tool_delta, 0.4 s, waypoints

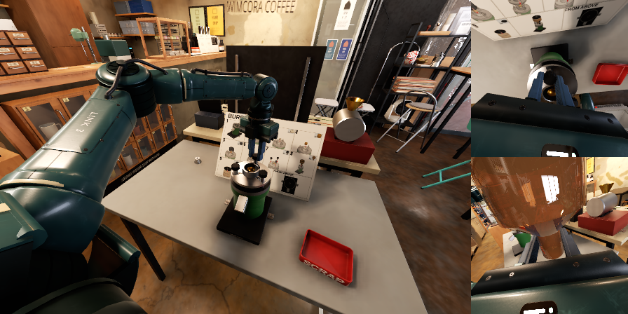R 516 254 226, -60 -1 80, 80 0 60, 42. L 67 309 459, -2 100 -2, 74 0 -68, 24. Base. Head 29 35. Camera 531, 0 57 82, 100 0 0

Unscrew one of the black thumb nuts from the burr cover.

R500501500501499500490 L505500500499502399491 B500500500 E496496
